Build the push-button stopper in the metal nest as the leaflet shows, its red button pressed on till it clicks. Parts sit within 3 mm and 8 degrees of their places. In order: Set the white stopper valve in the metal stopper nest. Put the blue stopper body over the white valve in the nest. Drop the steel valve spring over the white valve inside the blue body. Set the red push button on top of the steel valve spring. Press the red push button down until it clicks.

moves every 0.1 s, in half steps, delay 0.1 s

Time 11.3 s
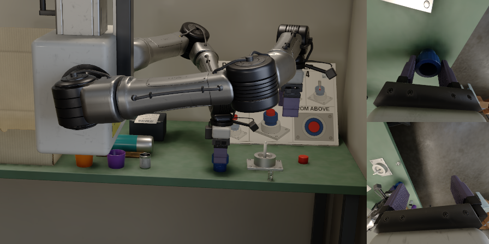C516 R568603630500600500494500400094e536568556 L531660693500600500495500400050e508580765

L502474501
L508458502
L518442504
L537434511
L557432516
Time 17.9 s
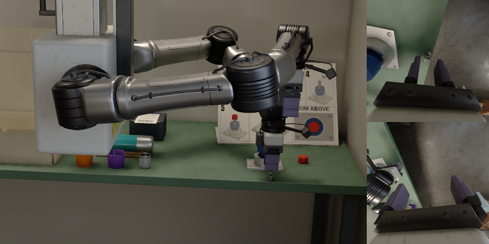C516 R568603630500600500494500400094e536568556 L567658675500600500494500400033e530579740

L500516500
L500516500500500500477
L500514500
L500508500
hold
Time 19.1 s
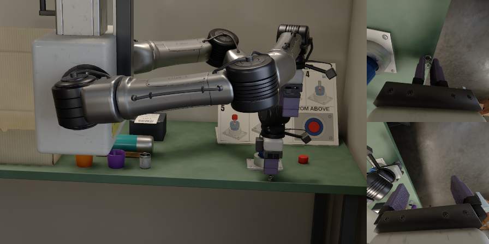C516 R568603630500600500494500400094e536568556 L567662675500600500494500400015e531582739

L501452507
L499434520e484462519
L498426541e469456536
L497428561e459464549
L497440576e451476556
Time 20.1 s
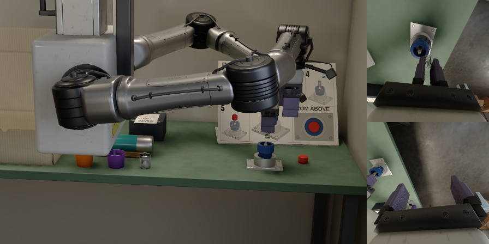C516 R568603630500600500494500400094e536569556 L566637700500600499494499400015e513571759

L500514513
L501508503
L500504500
hold
hold
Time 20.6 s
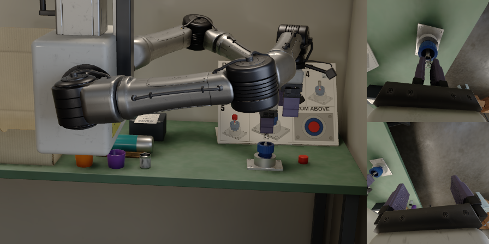C516 R568603630500600500494500400094e536568556 L566640704500600500494500400015e511572761

hold
hold
L501508498
L501516498
L500522500
L500526500
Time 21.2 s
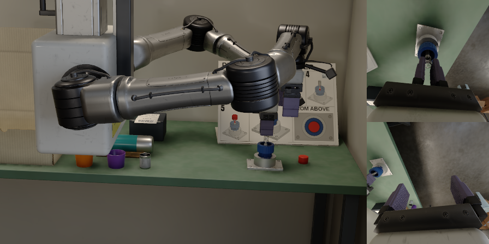C516 R568603630500600500494500400094e536568556 L566642704500600500494500400015e512573760

L500528500
L500526500
L500520500
L500512500
L500506500
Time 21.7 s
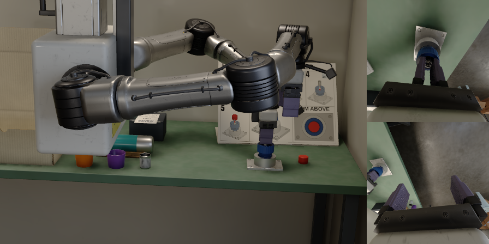C516 R568603630500600500494500400094e536568556 L566649704500600500495500400015e513576760

hold
hold
L500500500500500500510
L500500500500500500509
hold
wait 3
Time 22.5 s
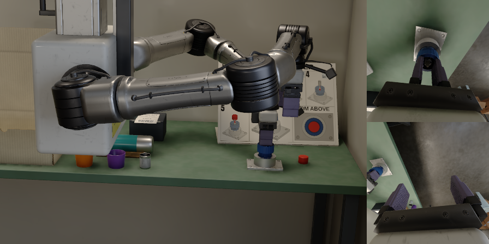C516 R568603630500600500494500400094e536568556 L566649704500600500495500400024e513576760

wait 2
L500490500500500500524
L504480500
L522478506e505486494
L540486513e513488486
L566498520e525498476
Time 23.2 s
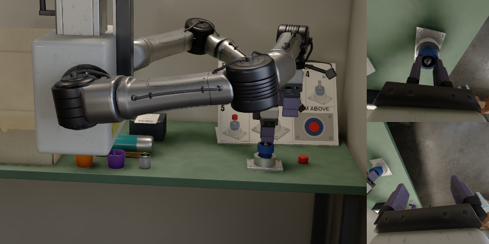C516 R568603630500600500494500400094e536568556 L568646704500600500494500400033e513575759

L584510525
L592522526
L589532527
L574540522
L557542516
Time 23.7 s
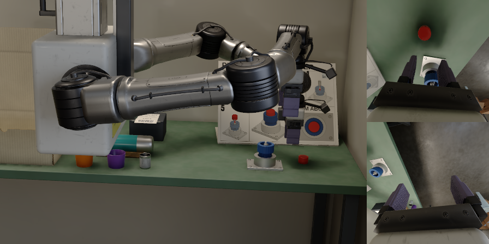C516 R568603630500600500494500400094e536569556 L590650711500600500495500400048e523578750

L535540510
L517534506e515516483
L505524503
L502512501
hold
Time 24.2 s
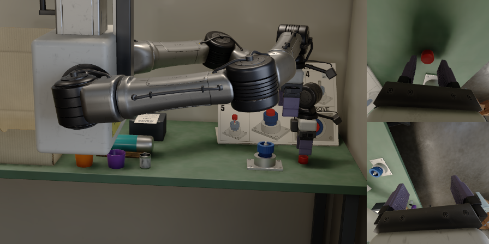C516 R568603630500600500494500400094e536568556 L599659713500600500494500400048e528584743

hold
hold
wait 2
L499510502
L499518502
L500520500
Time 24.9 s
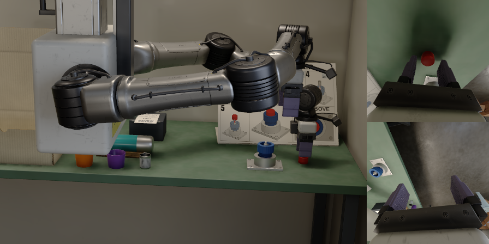C516 R568603630500600500494500400094e536568556 L599661714500600500495500400048e528585743

L501518498500500500460
L500516500500500500460
L500512500500500500460
hold
L500500500500500500461
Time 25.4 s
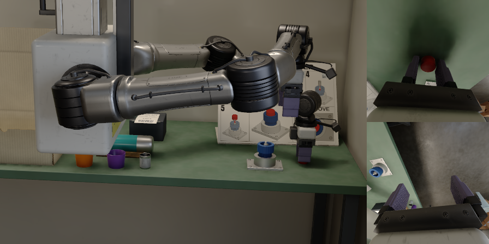C516 R568603630500600500494500400094e536568556 L599665714500600500495500400035e529588742

hold
hold
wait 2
L501486498
L498470499
L490448497
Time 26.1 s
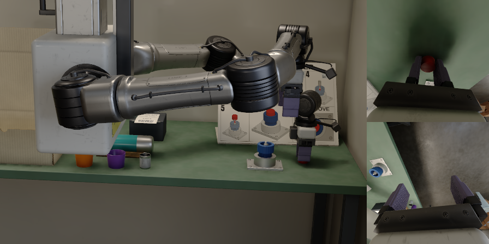C516 R568603630500600500494500400094e536568556 L599664714500600500495500400030e529587743

L476432495e482454524
L453426486
L432430481
L417444474
L409460472
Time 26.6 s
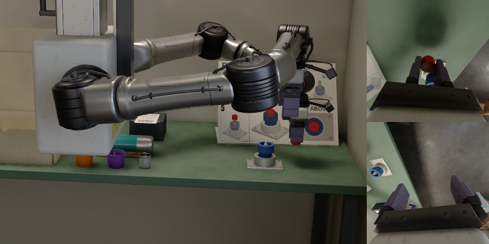C516 R568603630500600500494500400094e536569556 L589647711501600500495500400030e522576751

L415476475e460480536
L426488478
L446502483
L466514488
L485514495
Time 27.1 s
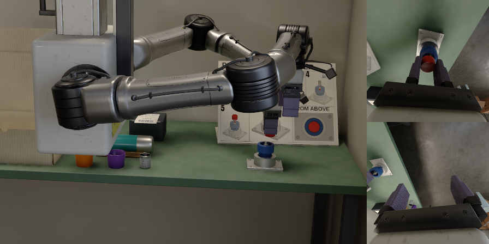C516 R568603630500600500494500400094e536568556 L568641704500600500495500400030e512572760

L496510498
L500506500
hold
hold
hold
hold
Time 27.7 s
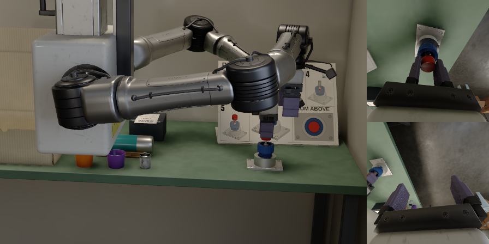C516 R568603630500600500494500400094e536568556 L566643704500600500495500400030e512573760

L500506500
L499514502
L499520502
L500520500
L500518500
L500514500
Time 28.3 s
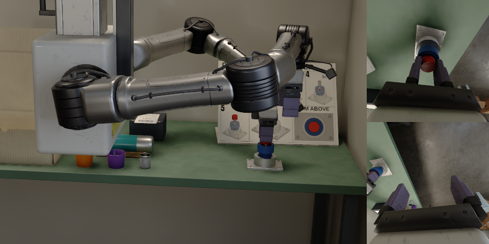C516 R568603630500600500494500400094e536568556 L566647704500600500495500400030e513575760

hold
hold
L500502500500500500510
hold
hold
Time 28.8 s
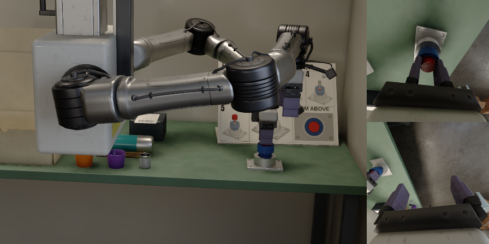C516 R568603630500600500494500400094e536568556 L566649704500600500495500400030e513576760

hold
hold
hold
L500490500
L500482500
L500482500
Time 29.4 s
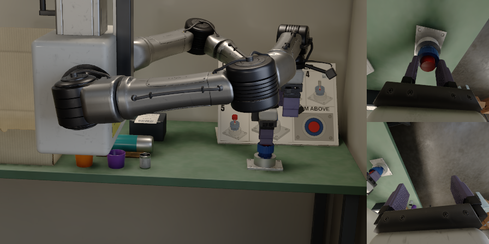C516 R568603630500600500494500400094e536568556 L566647704500600500495500400040e513575760

L500484500
hold
hold
L500500500500500500460
hold
hold
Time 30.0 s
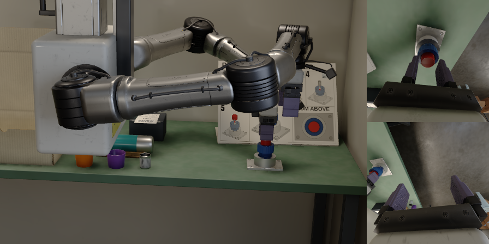C516 R568603630500600500494500400094e536568556 L566645704500600500495500400040e512574760

hold
hold
hold
hold
hold
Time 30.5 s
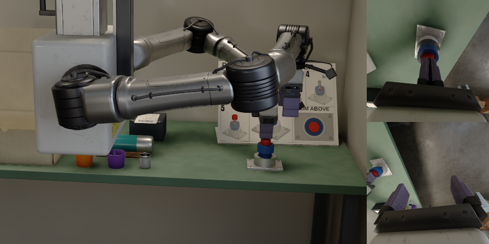C516 R568603630500600500494500400094e536568556 L566645704500600500495500400000e512574760

L500502500
L501506498
L501508498
L501506498
hold
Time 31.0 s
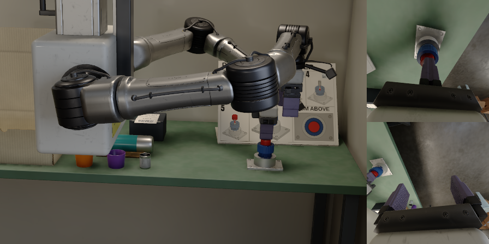C516 R568603630500600500494500400094e536568556 L567646704500600500495500400000e513575760

L500502500
Le501494498
hold
hold
L500508500
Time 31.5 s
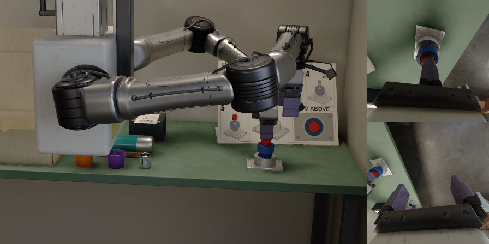C516 R568603630500600500494500400094e536569556 L567646704500600500495500400000e513574760

L500514500
L497520501
L497526501
L497530501
L497534501
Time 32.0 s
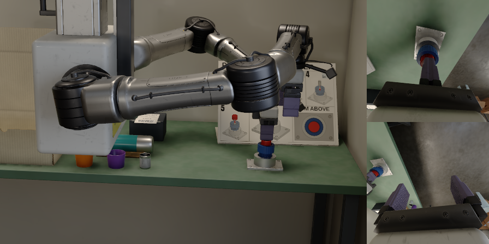C516 R568603631500600500494500400094e536569556 L567646704500600500494500400000e513574760

hold
L496534500
hold
hold
L496524500
L496512500
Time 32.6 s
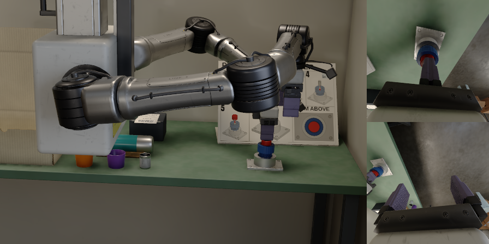C516 R569603631500600500494500400094e536569556 L567646704500600500494500400000e513575760

L496488500
L496460500500500500540
L496434500501500498540e489468504
L495424502501500498540
L490432502500500500540
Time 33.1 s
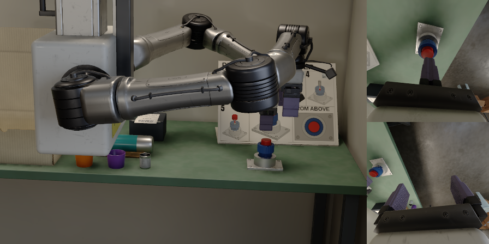C516 R568603630500600500494500400094e536569556 L566636704500600500494500400000e511571761

L485446499499500502540
L487462498500500500540
L493474501500500500540
L496484503500500500540
L497492501500500500540
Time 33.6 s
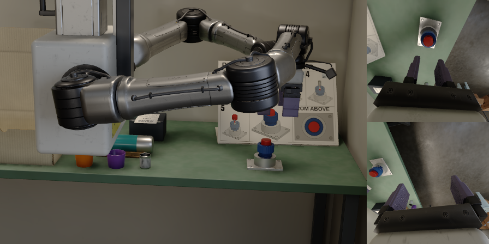C516 R568603630500600500494500400094e536568556 L563624704500600500495500400040e507567763

L498498499500500500540
L501500498500500500540
hold
hold
hold
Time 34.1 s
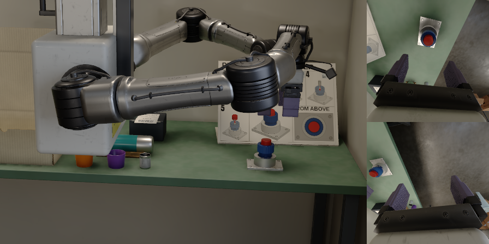C516 R568603630500600500494500400094e536568556 L563624704500600500494500400085e507566763

hold
hold
hold
hold
hold
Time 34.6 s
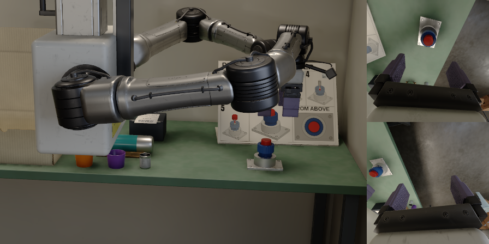C516 R568603630500600500494500400094e536568556 L563624704500600500494500400093e507566763

hold
hold
hold
hold
hold
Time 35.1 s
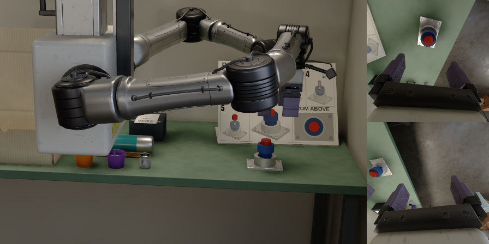C516 R568603630500600500494500400094e536568556 L563624704500600500494500400093e507566763

done
